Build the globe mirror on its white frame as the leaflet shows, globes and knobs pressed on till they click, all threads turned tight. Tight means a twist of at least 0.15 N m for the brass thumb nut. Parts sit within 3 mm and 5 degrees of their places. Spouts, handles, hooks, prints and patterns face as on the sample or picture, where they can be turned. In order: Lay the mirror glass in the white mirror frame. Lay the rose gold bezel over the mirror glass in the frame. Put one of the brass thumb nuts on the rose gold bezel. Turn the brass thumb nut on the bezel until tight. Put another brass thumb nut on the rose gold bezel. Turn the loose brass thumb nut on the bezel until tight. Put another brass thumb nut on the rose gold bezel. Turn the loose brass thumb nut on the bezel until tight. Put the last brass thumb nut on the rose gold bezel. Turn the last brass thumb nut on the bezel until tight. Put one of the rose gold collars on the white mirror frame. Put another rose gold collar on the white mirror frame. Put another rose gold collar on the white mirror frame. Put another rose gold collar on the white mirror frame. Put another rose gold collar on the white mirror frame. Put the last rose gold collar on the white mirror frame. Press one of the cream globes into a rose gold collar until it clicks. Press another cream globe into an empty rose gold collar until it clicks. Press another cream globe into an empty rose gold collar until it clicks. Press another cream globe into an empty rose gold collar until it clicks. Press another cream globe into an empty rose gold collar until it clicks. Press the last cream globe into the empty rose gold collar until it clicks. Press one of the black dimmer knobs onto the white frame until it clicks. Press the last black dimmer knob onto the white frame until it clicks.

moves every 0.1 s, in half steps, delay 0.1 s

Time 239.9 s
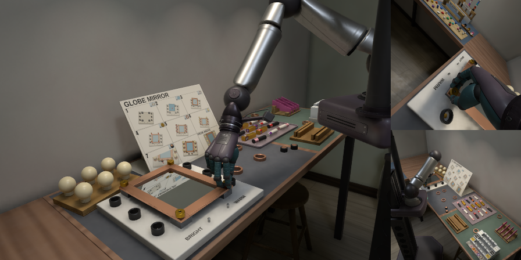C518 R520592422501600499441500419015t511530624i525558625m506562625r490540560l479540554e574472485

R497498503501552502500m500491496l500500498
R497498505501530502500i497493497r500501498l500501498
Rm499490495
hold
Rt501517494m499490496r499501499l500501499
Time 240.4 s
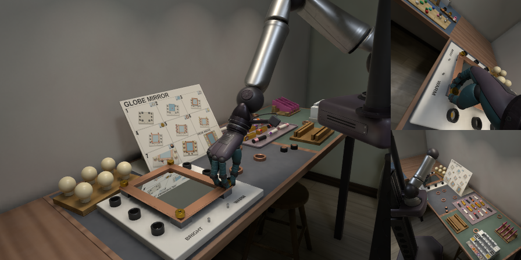C518 R520592422500600500424500435014t517531624i524558625m506562625r491541557l479541552e575469481

hold
R500498502500510500500
R500498502500532500500t501516495r500502499
R498498501500550500500e499484456
R499498504502562500500
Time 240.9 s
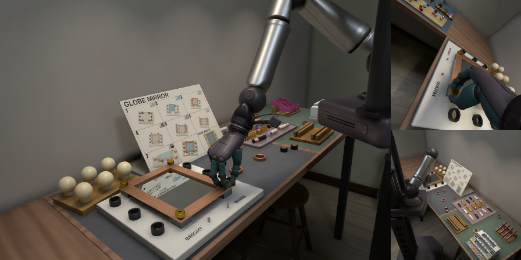C518 R520592422500600499416500446014t516531624i524558625m506562625r490543556l478542551e575468478

R499498504502568500500
R499498504502570500500e497486431
R501498504502570500500
R501498504502568500500
R503498505502556500500
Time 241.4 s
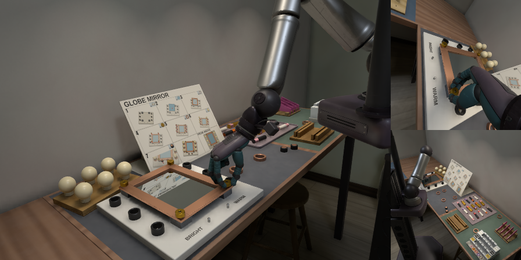C518 R519592422500600500400500492014t516531624i524558625m506562625r490543556l478542551e575465465

R503498503500536500500
hold
hold
hold
hold
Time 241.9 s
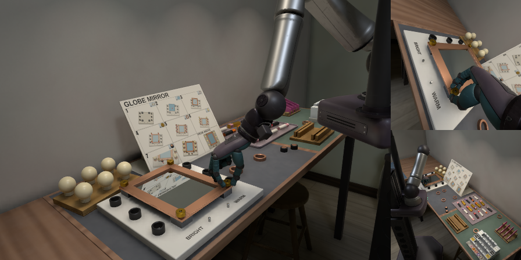C518 R519592423500600500400500508015t515531624i524558625m506563625r490543556l478542551e574465461

R502498500t501508498i499497499m500494498
R502496500t501500500i500501500m500499500
Rt500498500i500502500m500502500
R502498500500494500500t500496500i500504500m500504500
R502498500500470500500t500491500i500512500m500509499r500499502l500499501
R502498500500442500500i500514500r500497503l500498505
R502498500500420500500t500496500i500509500m500504500r500498506l501498505
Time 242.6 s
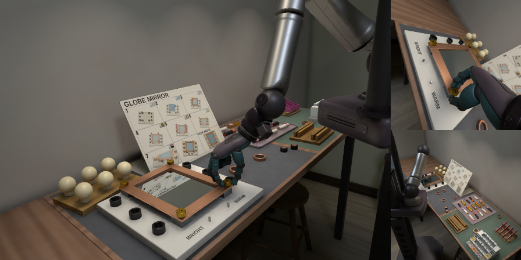C518 R519591423500600500400500495034t515522624i524570625m506571625r490541558l478540552e575465464

R502500500500412500500i500502500r500499504l501498504
R504500501500408500500t500501500l501500504
R504500501500406500500r500500502
R504498501500406500500r500500502l500500502
R502498500498406500500r500500502l500500502
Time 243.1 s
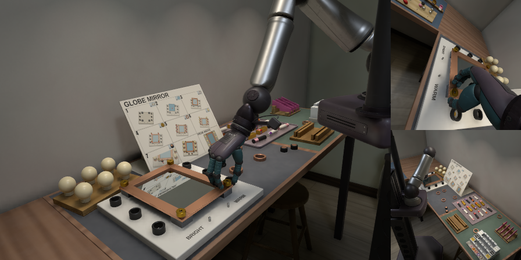C518 R519592423500600501424500435035t515522624i524572625m506572625r490540563l479539559e575468480

R502498500498406500500r500500502l500500501e489544553
R501500502498406500500r500500502
R502498500500402500500r500500502
R502498500500400500500
R502498500500396500500
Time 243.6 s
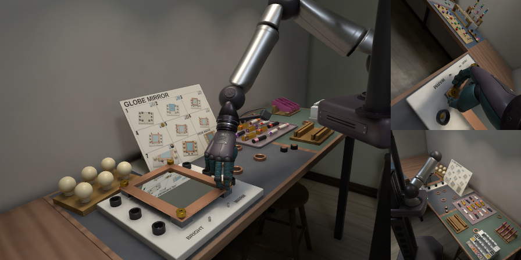C518 R519591423500600500483500402035t515522624i524572625m506572625r490540566l479539560e572478487

R502500500498398500500
R502500500498426500500
R504500501500460498500
hold
hold
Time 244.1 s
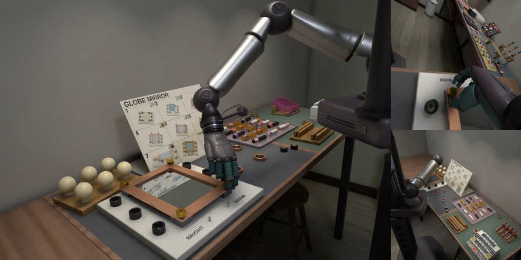C518 R519592423500600500530500404035t515522624i524572625m506572625r490540566l479539560e567486486

hold
R502498500500500500500
hold
Rt500504500i500496500m500495500
R502500499
Rt500504500i500496500m500495500
Rt500504500i500496500m501495500
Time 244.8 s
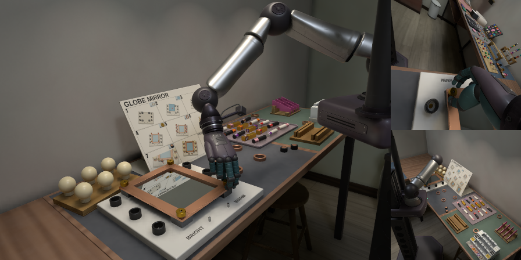C518 R519592423500600500530500405027t515525624i524568625m506567625r490540566l479539560e567486486

Rt500501500i500496500m501495500
Rt500499500i500495500m500495500
Ri500495500m500494500
Rt500499500i500495500m500494500
R502500499500516500500i500495500m500494500
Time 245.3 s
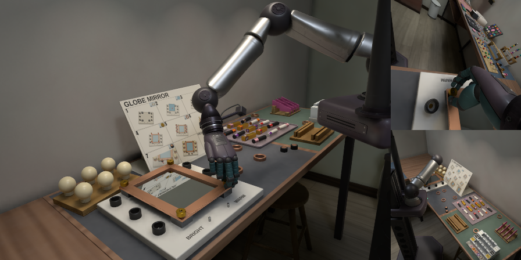C518 R519592423500600500530500405021t515525624i524561625m506559626r490540566l479539560e567486486

R502500500500542500500i500495500m500499499
R502500500500566500500i500495500e524462512
R501500502500578500500t501507499i499499499m500496498
R501498502500580502500t501514497i499496498m499492497r500500497l500500498
R501498502500578502500t502516497i499496498m499491497l501500497
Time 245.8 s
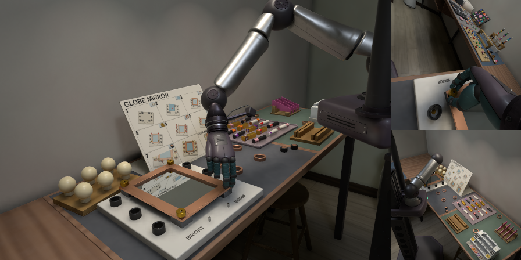C518 R519592423500600500495500400018t514525624i524557625m507558625r490540566l479539560e571479488

R502498500500576500500t503516496i499494497m499490496r500500497
R502498500500574500500i498493498r500500497l501501497
R502500500500560500500t506518495i498493497m499488495r500500497
R504500501502538500500t507518495r500500497l500500498
Rt508518495r500500497l500500498
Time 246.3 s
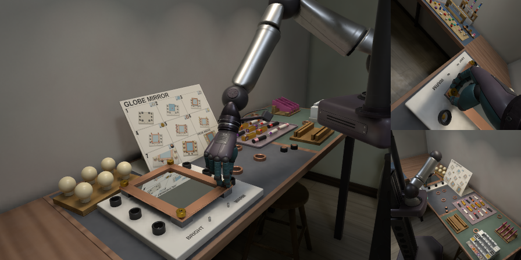C518 R519592423500600500447500415015t510527624i524557625m506557626r490540561l479540555e574473486

Rt509518495l500500498
hold
R504500499500500500500t510518495i498492497m500488494r499501498l500501498
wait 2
R504498499t508513497i499494498m499491496r500501499
Rt503505499i499498499m499497499r501500500
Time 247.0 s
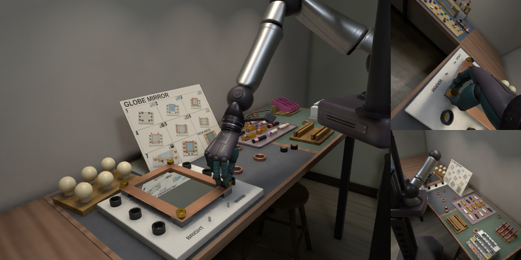C518 R519592423500600500443500418016t511527624i524557625m506558626r490541557l478541551e575472486

R504496499t500499500i500501500m500501500r500500501
Rt500497500i500503500m500503500l500500501
Rt500495500i500505500m500504500
Rt502491500i501513500m500515499r500499503l500499504
Rt503495500i500512500r500498503
Rt503500500i499507500m500508499r500500505l500499503
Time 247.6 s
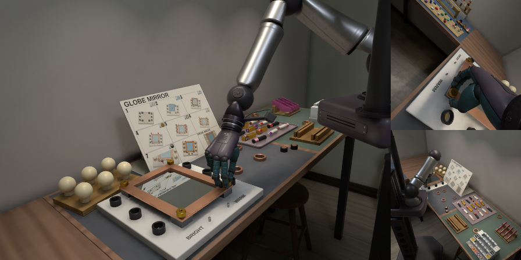C518 R519591423500600500443500418037t512519624i525570625m507572626r490540560l478540555e575472485

Rm500500499r500500504l500500503
Rt501502500m500498500
R502500499t501506500i500497500m500495500r500500503l501499503
Rt501505500
R502502499i500497500m500495500
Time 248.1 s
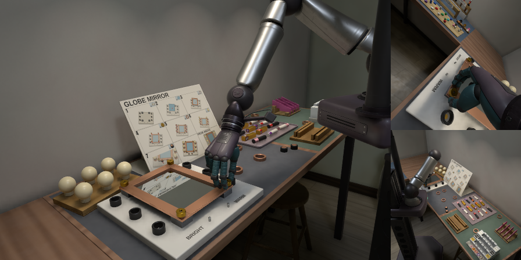C518 R519592423500600500443500418029t515525624i523569625m507569625r490540566l479539559e575472485

Rt500503500i500497500m500495500
Rt500498500i500497500m500495500
Ri500497500m500495500
Ri500497500m500495500
Ri500497500m500495500
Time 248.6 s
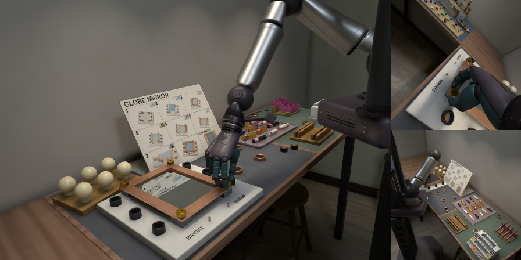C518 R519592423500600500443500418024t515524624i523564625m507561625r490540566l479539559e574472485

Ri500497500m500495500
Ri500497500m499500500
Ri500497500
Ri500496500m500501499
R502498500500506500500t501504500i500501500m500497499
R502498500500520500500t501513498i499497499m500492498r500501498l500501498
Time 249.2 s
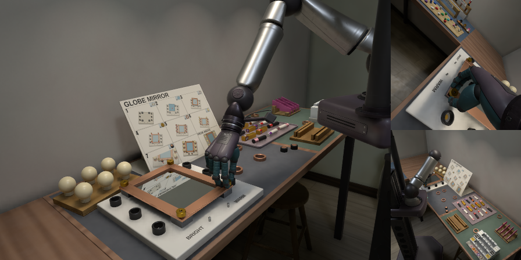C518 R519592423500600500443500418021t515524624i523560625m506560625r490540566l479539559e574472485

R502498500500530500500t502523494i499493497m499488495r500500497l501500497
R502498500500536500500t502519494r500500497l501500497
R502498499500538500500t502514496i499496499m500491496r500500497l501501497
R502498499500540500500t503516495i499495498m500489495r500500497l501500498
R502498499500542500500t504520494i499494498m500488494r500500497l500500498
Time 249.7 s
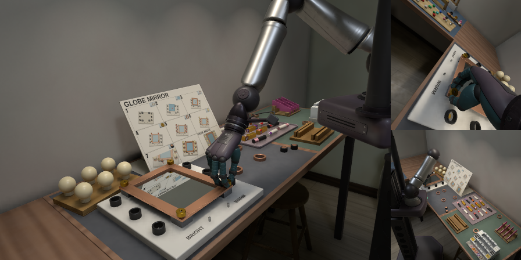C518 R519592423500600500427500432016t513528624i523558624m506559625r490540562l479540555e575469481

R502498500500542500500t505523492i499493497m499486493r500500497l500500498
R502498500502540500500t507525491i498492497m499485492l500500498
R502498499502540500500m499484492r500501498l500501498e499488463
R502498499502534500500t509524491e498492468
Ri499493497r500501499l500501499
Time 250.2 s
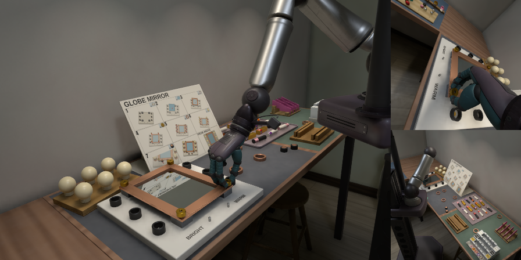C518 R519592423500600500409500458015t512529623i523557624m507560625r490541558l479540552e575467474

hold
R504498501500504500500t509524492m498483492r499501499l500501499
hold
hold
R502500500500512500500m499483491r500502499e501496482
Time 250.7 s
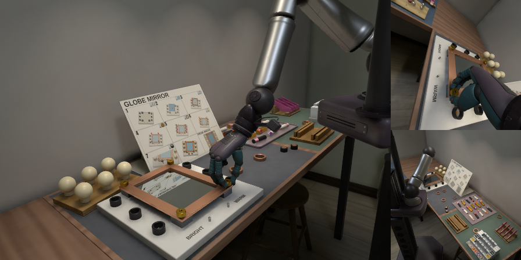C518 R519592423500600500408500462014t513529623i523556624m506560626r490542556l478542551e575466474

R502500500500524500500
R502498500500534500500
R501498502500534500500
R503498503500526500500
Rt500520492i499496498m499481490
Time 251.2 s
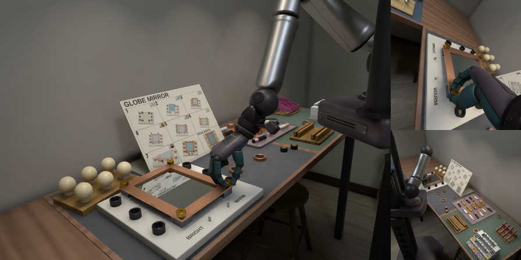C518 R519592422500600500402500479007t523535622i523554622m506560625r490543556l478542551e575465468

Rt496517494i499494499m499477489
Rt495513495i499494499m499483493
Rt494510496i499493498m499484493
Rt495511496i499491497m499484493
R506498501t495510496i499491497
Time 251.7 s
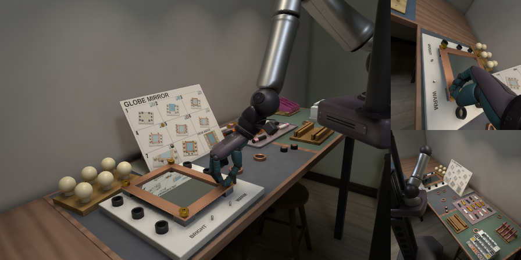C518 R519592423500600500402500482000t522546619i523554624m502553625r490543556l478542551e575465467

R506488501t494501500i499498499m502495497r500499502l500499501
R506480501t494486504i500509500m504508500r500498506l501499503
R506474500t494476505i501515501m503519501r500499506l501498507
R504476501t494475505i501515501m502519501r500499504
Rt494476504r500500502
